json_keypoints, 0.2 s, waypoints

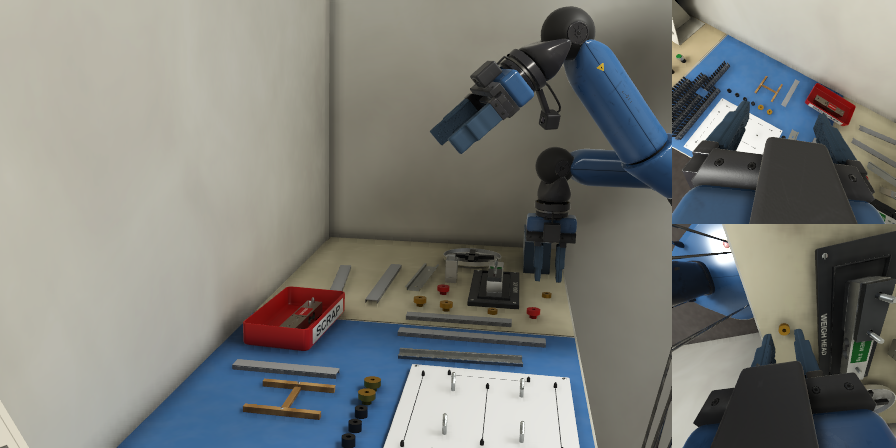R 359 -71 47, 0 0 -100, 99 10 0, 30. L 480 409 371, 68 33 -66, 44 -90 0, 94. Base. Camera 266 1574 497, 31 -93 -21, -95 -32 0
{"right": {"points": [358.8, -71.2, 167.2, 334.0, -73.7, 47.1, 383.8, -68.5, 47.2]}, "left": {"points": [399.1, 369.4, 450.4, 505.0, 357.7, 371.1, 455.3, 459.9, 371.2]}, "base": [0.0, 0.0, 0.000]}

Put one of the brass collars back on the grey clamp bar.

{"right": {"points": [359.0, -71.1, 152.2, 334.0, -73.7, 32.2, 383.8, -68.5, 32.1]}, "left": {"points": [399.6, 368.9, 451.1, 505.4, 357.3, 371.8, 455.8, 459.4, 371.9]}, "base": [0.2, 0.0, -0.001]}
